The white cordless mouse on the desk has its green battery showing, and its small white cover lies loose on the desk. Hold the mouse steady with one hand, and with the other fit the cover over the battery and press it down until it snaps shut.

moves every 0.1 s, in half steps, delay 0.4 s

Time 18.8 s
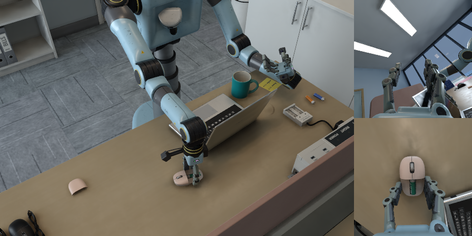C545 R510753436499600501472499596053e473695506 L588693524447424461415548522056e570734610

R502442490496504496500 L502498496498498498500
R504418482492508494500 L504498494498498496500
R510394474486512490500 L504498492498498496500
R514380468484516484500 L508496490498498494500
R518372468482520480500 L508494486498496494500
R518370472484522478500 L510492484498496492500
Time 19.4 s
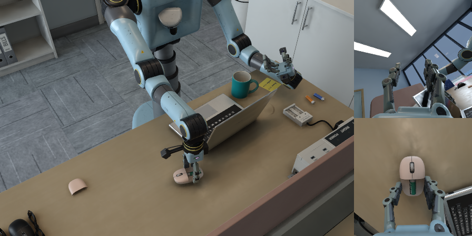C545 R511745435501600499473501596053e472694505 L589693523447425461415549520056e571733609

R524368482486524476500 L512490480498494490500
R528370490488528474500 L514490478496494490500
R536372502490530470500 L512486476496494488500
R544374512494532466500 L512482476496494488500
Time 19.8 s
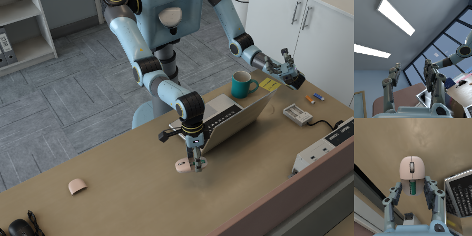C545 R514721429511598487486515598053e472688503 L590692521445426461417553518056e573730605

R554382528504534460500 L512478476494494486500
R566392541512536458500 L512476476494494486500
R578412555522536456500 L508474476496494488500
R591430569532536456500 L504476478496496490500
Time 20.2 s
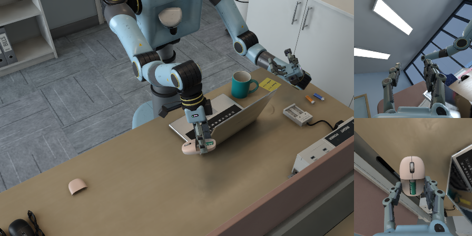C545 R520695427526593475510523597053e473681502 L593690516441430461421559513056e578723600

R597454581542534460500 L500476482496496490500
R599472589550532464500 L496476482498498492500
R599488595556528470500 L494478486498498494500
R595498597560526475500 L492482486498498496500
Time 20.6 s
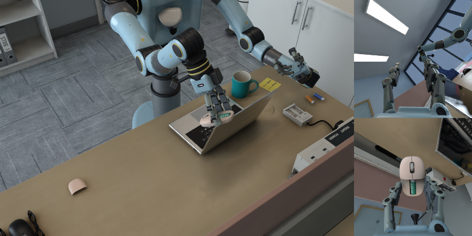C545 R535674436545585474540506591053e478677503 L595685511436433461426567508056e582715594

R591506601564524481500 L492484488498498496500
R589510605566524487500 L490486490
R585512607568522491500 L490486494
R579512609568520495500 L490488496
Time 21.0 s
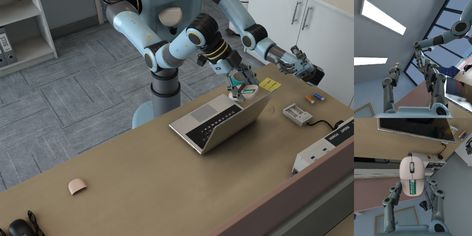C545 R557669457562578493558461571053e486677509 L594681507433436462430571505056e583711591

R567512603564518501500 L490490496
R557510596560516503500 L490492496
R545506578548512506500 L494494498
R530502558536508504500 L496496498
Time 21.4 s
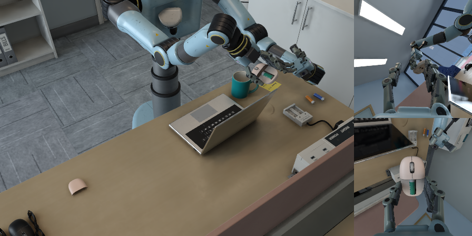C545 R572671475567573514563434540053e494679515 L593678505433437462430572504056e582711590

R520500540526506504500 L496496498
R514502530518504504500
R506500516510502502500 L496496500
R502500506 L498498502
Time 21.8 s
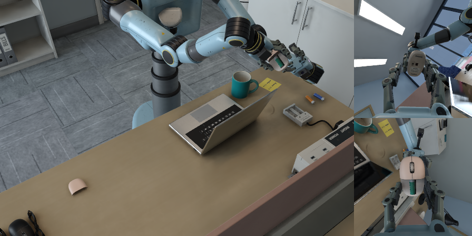C545 R583672493568566533568427507053e499680521 L591677505433437462430572504056e581711589

hold
hold
R498498502 L496494496
L492490492500500498500
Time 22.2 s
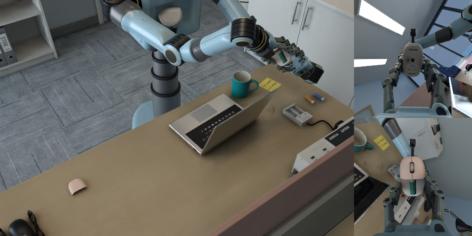C545 R586672498567563539569428497053e500681522 L591677504433437462430571504056e581711589

L488486490
L488486492
L488488494
L492490496
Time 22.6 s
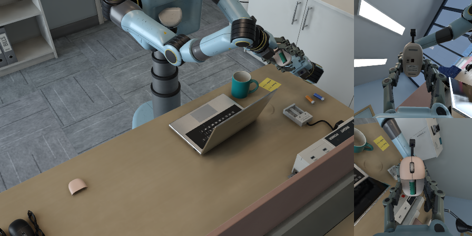C545 R586673498567563539569428497053e500681522 L590676503432437462431572504056e580711589

hold
L498498500
hold
hold
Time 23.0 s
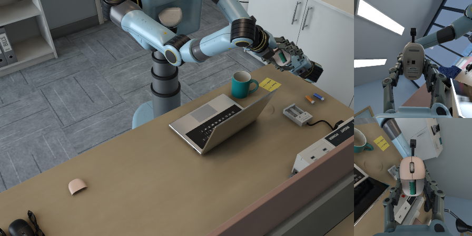C545 R586673498567563539569428497053e500681522 L588674502432437462431572504056e579711588

L498498500500500500488
hold
hold
hold
hold
